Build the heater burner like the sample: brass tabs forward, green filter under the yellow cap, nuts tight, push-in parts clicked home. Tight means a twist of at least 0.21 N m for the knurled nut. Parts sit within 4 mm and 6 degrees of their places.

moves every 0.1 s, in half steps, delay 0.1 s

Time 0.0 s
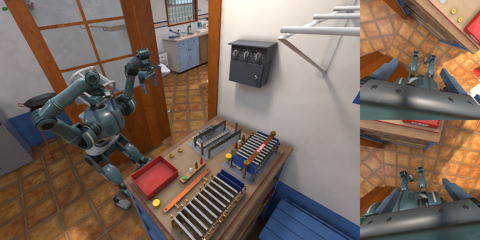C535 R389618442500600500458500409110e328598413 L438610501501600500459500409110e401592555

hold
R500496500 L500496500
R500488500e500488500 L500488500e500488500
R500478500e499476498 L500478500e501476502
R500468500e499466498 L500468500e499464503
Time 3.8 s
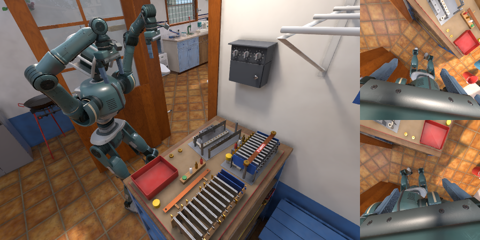C535 R422568447500600500474500403110e374548409 L461561513501600500475501403110e417542562

B564513569
B563513569
B560512566
B556512562
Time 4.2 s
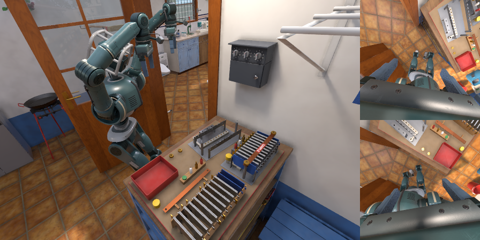C535 R463568461500600500495500400110e422548414 L486561535500600500496500400110e433542573

B549510554
B541508545
B531505534
B521503523
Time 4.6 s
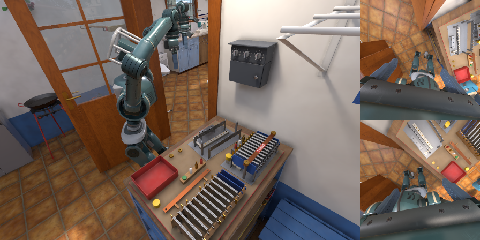C535 R488568477500600500509500400110e449548422 L501561553500600500510500401110e440542581

B509501511
hold
hold
hold
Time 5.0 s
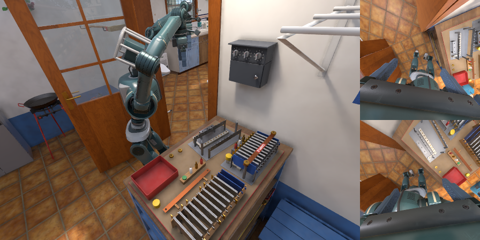C535 R494568482500600500513500401110e458548425 L504561558500600500515500401110e443542583

hold
hold
hold
hold
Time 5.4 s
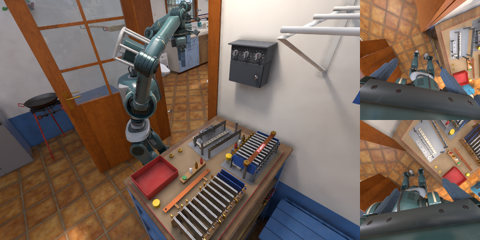C535 R494568481500600500513500401110e458548425 L503561558500600500515500401110e443542583

E495501
E475504
E444508
E410514
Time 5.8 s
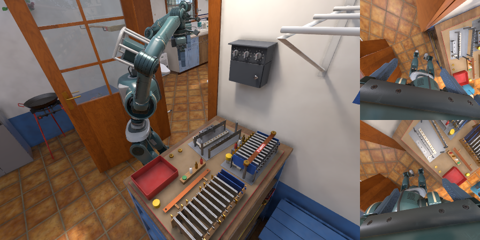C535 R494568481500600500513500401110e458548425 L503561558501600500515500401110e443542583

E384518
E370520
E370520
E386517
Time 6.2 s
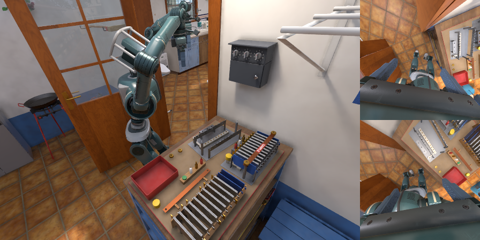C535 R494568481500600500513500401110e458548425 L503561558501600500515500401110e443542583

E416513
E451508
hold
hold
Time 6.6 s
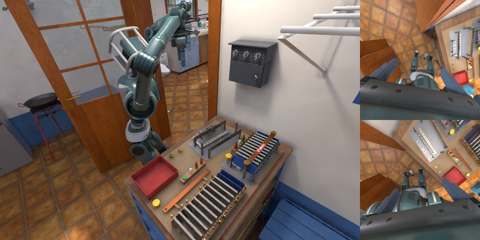C535 R494568481500600500513500401110e458548425 L503561558501600500515500401110e443542583

hold
hold
hold
hold
R497516483500504500460
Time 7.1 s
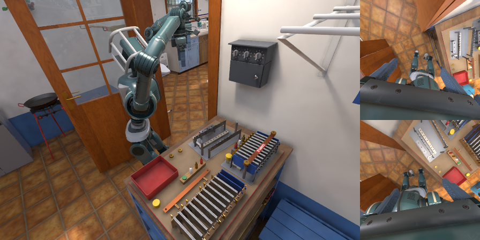C535 R494568481500600500513500401110e458548425 L503561558501600500515500401110e443542583

R496534465500510500460
R495552443500514500460
R493564431500518500460e496554422
R492572424500520500460e503570415
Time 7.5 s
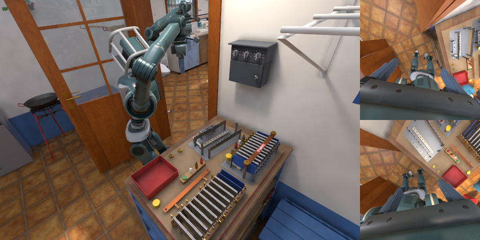C535 R493577472500600500505500400087e457552417 L503561558501600500515500401110e443542583

R492574421500520500460e500578418
R492574421500520500462e492578426
R490572422499520501500e490586433
R490572422499520501500e482588439
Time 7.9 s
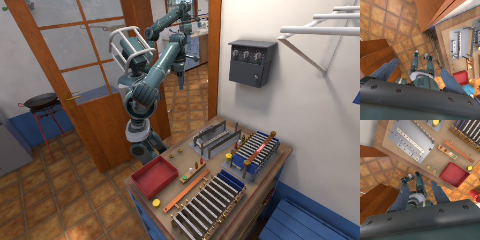C535 R491595453500600500488500401047e456574395 L503561558501600500515500401110e443542583

R492574421500522500500e463580446
R493570428500520500500e454568456
R496544456500512500500e470542476
R500514486
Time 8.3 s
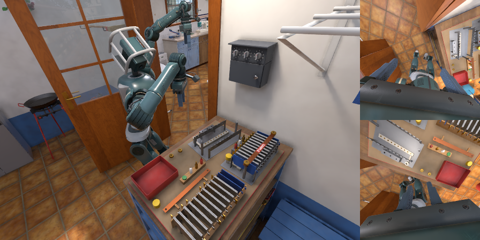C535 R490608439500600500475500403036e450587386 L503561557501600501515500401110e443542583

hold
hold
hold
hold
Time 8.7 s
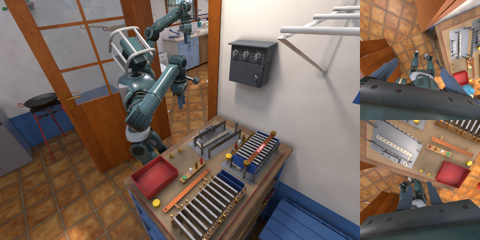C535 R490609438500600500474500403036e448589385 L503561558501600501515500401110e443542583

hold
R503522497
R506548492500504500500
R510572487500506500500e507564484
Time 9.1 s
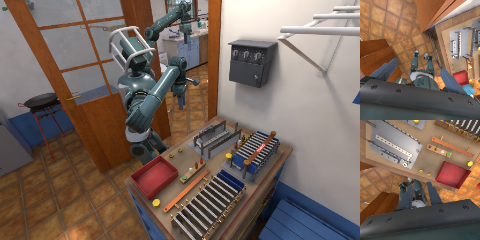C535 R490614437500600500473500404036e449593384 L503561558501600500515500401110e443542583

R513588485500508500500e504576484
R513598482501510501500e492576486
R514600480500510500500
R513600479500510500500
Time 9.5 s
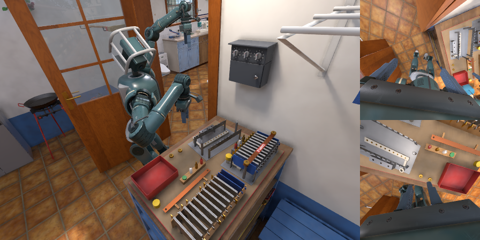C535 R493635433500600500467500406036e447609381 L503561558501600500515500401110e443542583

R510598476500510500500
R506594463500512500500
R500584446500514500500e442552495
R489568426500518500500e426546500
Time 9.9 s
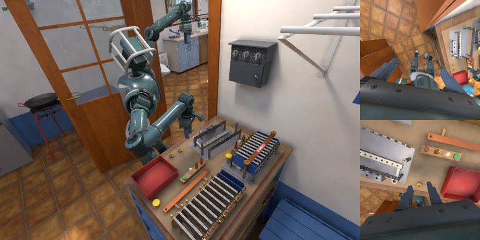C535 R495655425499600500458500409036e438621380 L503561558500600500515500401110e443542583

R479550414500520500500e419536504
R476534408501520499500e419520507
R475526404499520499500e424502508
R472528404497520500500e431496510
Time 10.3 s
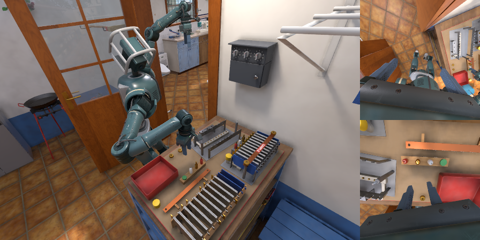C535 R490664405500600501445500417036e421626381 L503561558500600500515500401110e443542583

R474538411500520500500e445506512
R479554428500516500500
R486564449500510500500
R492558472500506500500
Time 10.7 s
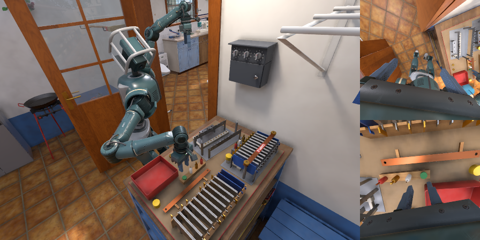C535 R485675388499600501436500424036e411626383 L503561557501600500515500401110e443542583

R497542489
R500522497
R501506501497500500500
hold
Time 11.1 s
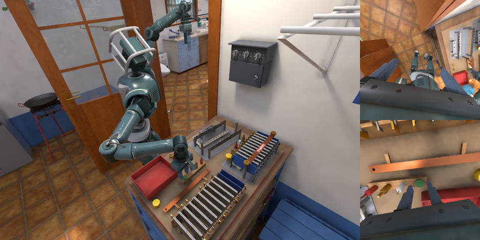C535 R485681387500600500435500424036e410626383 L503561558501600500515500401110e443542583

R500500503500500500500
R500502500
R501516499e503504500
R501528499497502500500e503506500
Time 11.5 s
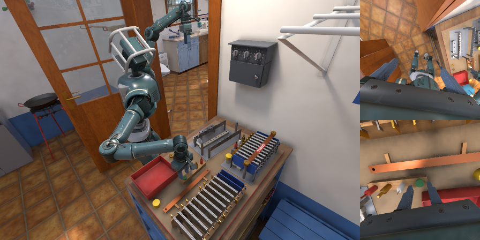C535 R485682387500600500434500424036e410626383 L503561558501600500515500401110e443542583

R503526500
R503518500
R500510500
hold
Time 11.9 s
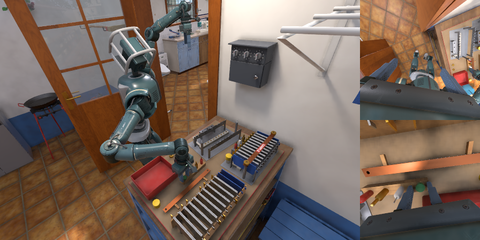C535 R485687387499600499434499425036e411626383 L503561558501600500515500401110e443543583

hold
R500500500500500500495
hold
hold
R500500500500500500495
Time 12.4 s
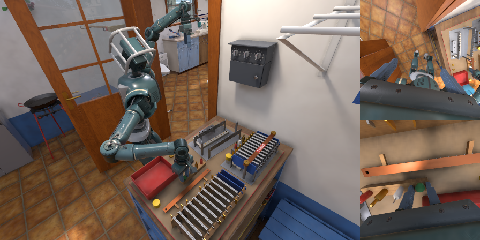C535 R485687387500600499434499425031e411626383 L503561558501600501515500401110e443543583

hold
R500500500500500500495
hold
R500500500500500500495
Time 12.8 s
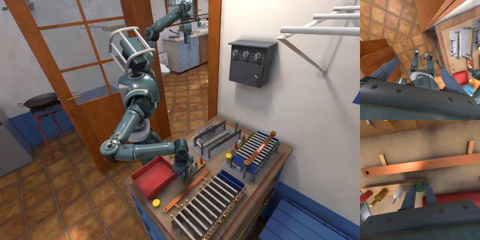C535 R485687387500600499434499425023e411626383 L503561558501600500515500401110e443543583

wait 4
R500478500
R500454500
R501434513e503504500
R507424530500502500500e514504497
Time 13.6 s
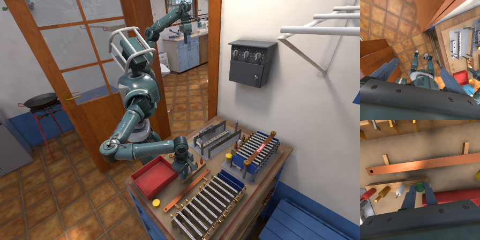C535 R485682387500600499434499425023e410626383 L503561558501600501515500401110e443543583

R515438555500506500500e528494492
R522460579501508501500e544486487
R526474592501510501500e554482486
R528482596500510500500e564478488
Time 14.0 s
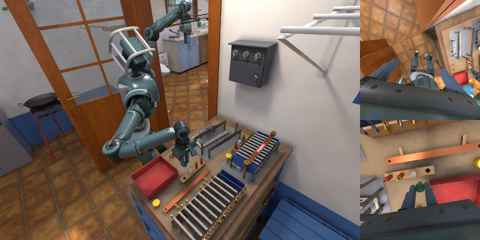C535 R489668401500600499430499428023e419624381 L503561558501600501515500401110e443542583

R528486596500510500500e571474489
R528486596500510500500e579468492
R526486598501510501500e588464498
R526486598501510501500
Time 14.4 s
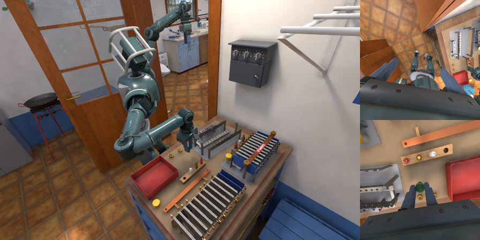C535 R495665423499600498425498434023e437617380 L503561558501600501515500401110e443542583

R528484596500510500500
R528486596501510499500
R528494596501510499500
R526506592500510500500
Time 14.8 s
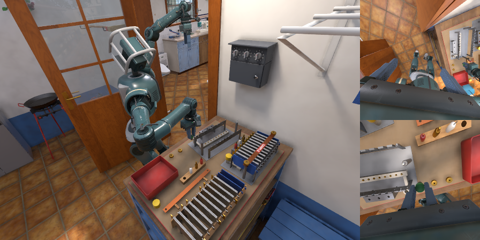C535 R500662444499600499420499439023e459608385 L503561558501600501515500401110e443542583

R521534572500508500500e579474540
R515558547501506499500
R508554523501504499500
R503542506
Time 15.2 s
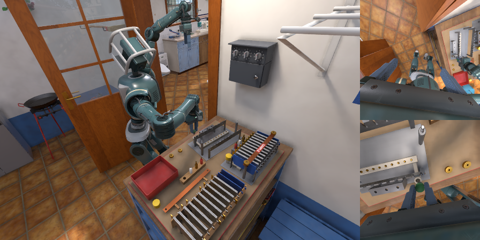C535 R504671458499600498417498444023e473606392 L503561558501600500515500401110e443543583

R500522500
hold
hold
hold
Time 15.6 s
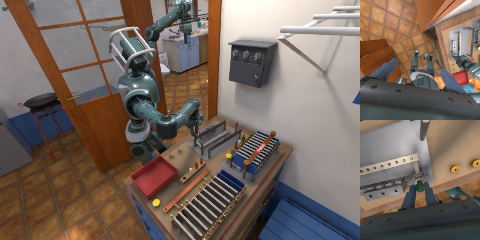C535 R504675459499600499417499444023e473606392 L503561558501600501515500401110e443543583

R501502499
R500508500
R500512500
R501510501
R501510501
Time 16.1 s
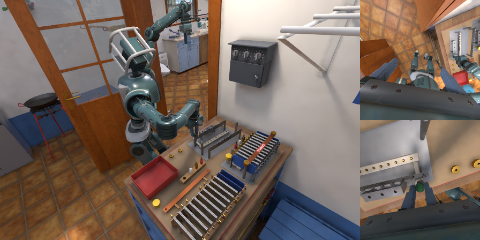C535 R504676459499600499417499444023e473607392 L503561558501600501515500401110e443543583

R500512500501502499500
R500512500
R500512500
R501510499
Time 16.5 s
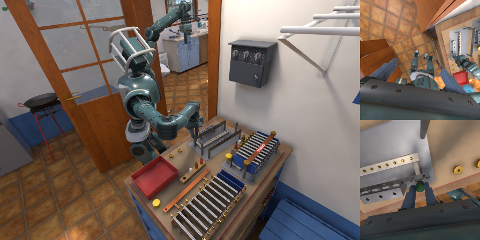C535 R504679459500600499417499445023e473608392 L503561558501600500515500401110e443543583

R500510500
R500512500
R500510500
hold
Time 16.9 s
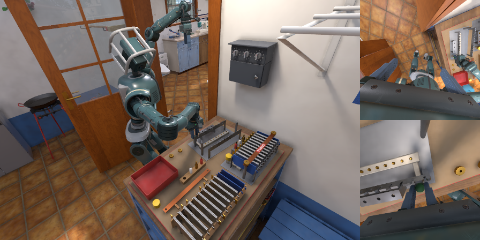C535 R504681459500600499417499445023e474609392 L503561558501600500515500401110e443543583

hold
R500500500500500500510
hold
hold
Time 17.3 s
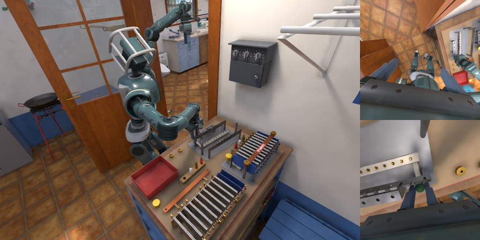C535 R504682459500600499417499445029e474609392 L503561558501600500515500401110e443543583

hold
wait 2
R500476500
R497452494
R486436477
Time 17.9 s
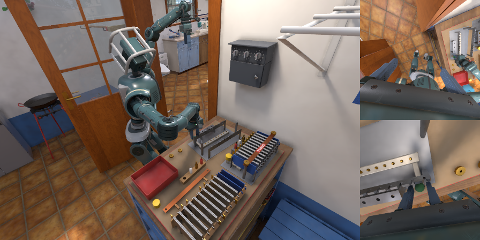C535 R504678459500600499417500445033e472608392 L503561558500600500515500401110e443543583

R475432455500498500517
R462456431
R451488413
R448508405
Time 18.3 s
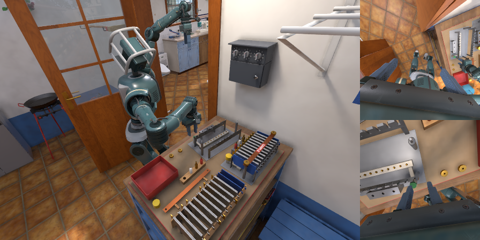C535 R498667447500600500417500444046e453611383 L503561558500600500515500401110e443543583

R448512405
R450514406
R450514406500500500500e376548508
R448514405e378548519
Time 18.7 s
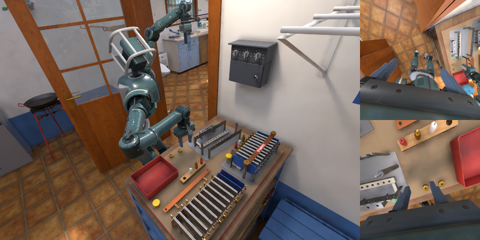C535 R487669426500600500417500444050e424622380 L503561558500600500515500401110e443542583

R448514405e390540528
R448514405
R451514405500498500500e416500532
R451514405e426488531
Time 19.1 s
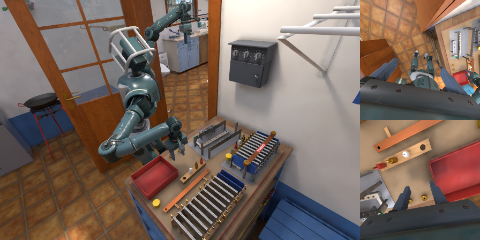C535 R477672407500600500417500444050e406628385 L503561558500600500515500401110e443542583

R450512404e438496531
R450512404e449500528
R451514405e462500524
R451514405e469500520
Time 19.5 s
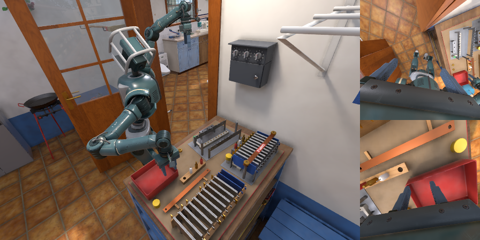C535 R465675383500600500418500443050e390627392 L503561558501600500515500401110e443542583

R451516408500500500500e480500514
R452520412e489500508
R458522421e497502503
R471526442
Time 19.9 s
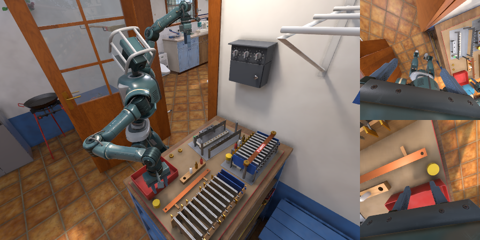C535 R456678365500600501417500443050e387627394 L503561558501600500515500401110e443542583

R483526466
R494516486
hold
hold
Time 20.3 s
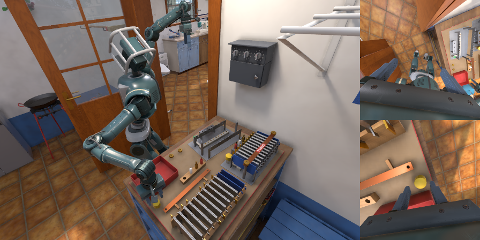C535 R452683356500600500418500443050e387627394 L503561558501600500515500401110e443542583

hold
R499514499
R497526497497500500500
R500530497
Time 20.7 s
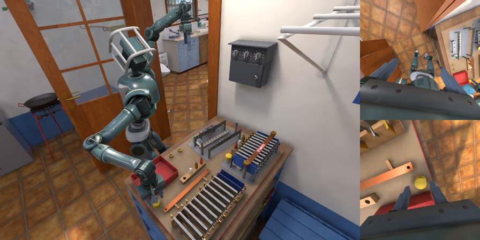C535 R452685356500600500418500443050e387628394 L503561558501600500515500401110e443542583

R500526500e501510501
R500520500e501510501
R500514500e503508500
hold
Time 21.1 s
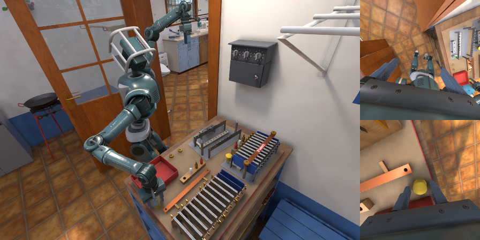C535 R451690356500600499418499443050e387629395 L503561558501600500515500401110e443542583

hold
R500500500500502500460
R500500500500502500460
R500500500500500500460
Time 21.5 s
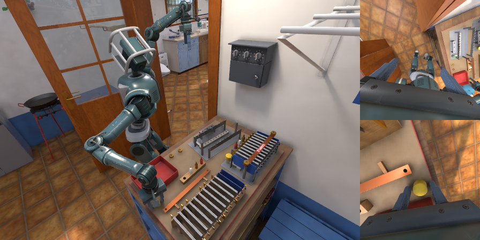C535 R452690356500600499417499444043e387629395 L503561558501600500515500401110e443542583

R500500500500500500462
hold
hold
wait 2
R500478503
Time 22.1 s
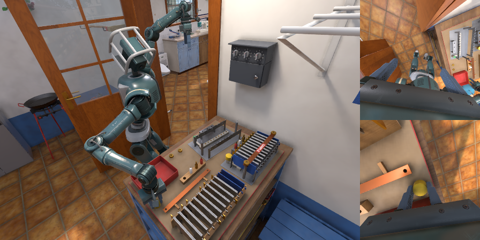C535 R452690356500600499417499444034e387629395 L503561558501600500515500401110e443542583

R504454510
R514436526e500486497
R525430545e500488497
R535442567
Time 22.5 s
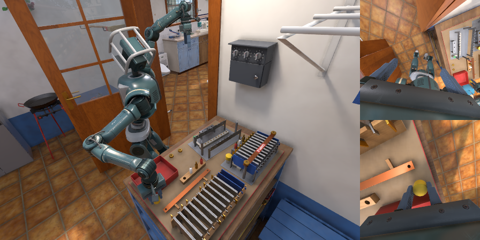C535 R454680360500600499417499444034e387626394 L503561558501600501515500401110e443542583

R542460582501498501500e509470489
R548474591
R550482594
R549484592
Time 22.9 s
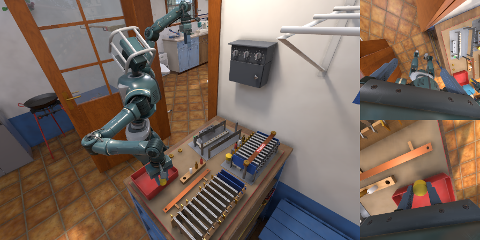C535 R463671378499600499418499443034e390621391 L503561558500600501515500401110e443542583

R549484592500500500500e544496473
R549484592e555504471
R549484592
R550486591
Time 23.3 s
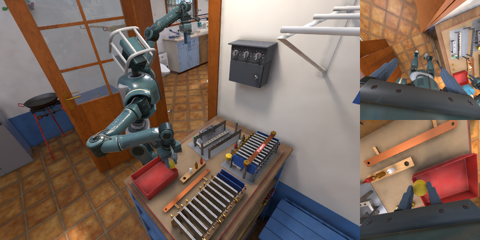C535 R474668399500600498418499443034e402621385 L503561558501600501515500401110e443542583

R550484591
R549484592
R549484592
R549484592
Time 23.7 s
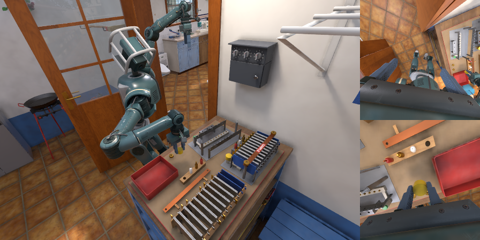C535 R484665420500600499418499443034e424616380 L503561558501600501515500401110e443542583

R550484594
R552484592500500500500
R550486591
R549494592
